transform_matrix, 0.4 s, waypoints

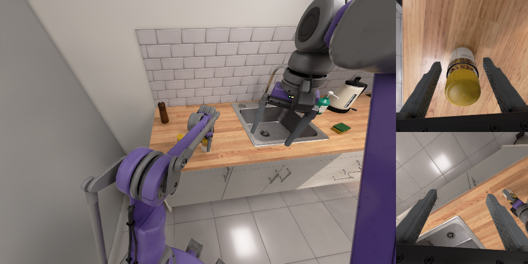R 350 0 1304, 0 0 -100, 0 100 0, 80. L 483 265 955, 0 0 -100, 53 84 0, 68. Camera 28 42 1569, 61 36 -71, 52 -86 0
right matrix: -1.000 0.001 0.000 0.350 0.001 1.000 0.000 0.000 0.000 0.000 -1.000 1.304; gripper: 0.080
left matrix: -0.845 0.535 0.003 0.483 0.535 0.845 0.003 0.265 -0.002 0.004 -1.000 0.955; gripper: 0.068

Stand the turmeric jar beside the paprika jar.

left matrix: -0.845 0.535 0.003 0.483 0.535 0.845 0.003 0.265 -0.001 0.004 -1.000 0.955; gripper: 0.008
